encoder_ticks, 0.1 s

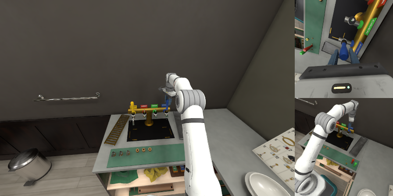R joints -7 45 57 0 79 -120, 733 79 322, 0 0 -100, 80 59 0, 34. Torso joints 552. Base. Camera 12 162 806, 84 11 -53, 13 -99 0
1972,2556,2692,2049,2946,685,34,552,0,0,2048

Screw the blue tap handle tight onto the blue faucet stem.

1972,2556,2692,2047,2946,350,34,552,0,0,2048
